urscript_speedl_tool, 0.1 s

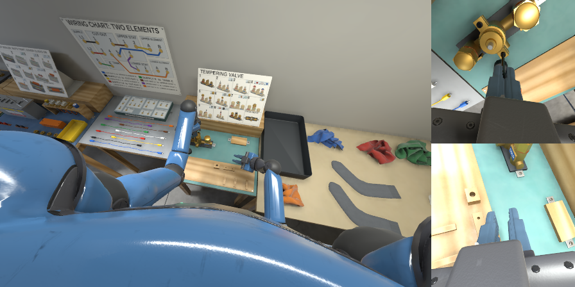R 116 752 332, -61 63 48, 34 -34 88, 18. L -128 728 483, 0 100 -1, 55 0 -84, 4. Base. Head 11 60. Camera 882, 0 87 50, 100 0 0

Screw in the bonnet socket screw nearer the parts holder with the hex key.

speedl(in_tool([0.000, 0.000, 0.000, 0.00, 0.00, 0.00]), a=5) # right
rq_move(207) # right
speedl(in_tool([0.000, 0.001, 0.000, 0.07, 0.02, 2.11]), a=5) # left
rq_move(254) # left
set_base([0.000, 0.000, 0.00])
set_head([0.00, 0.00])
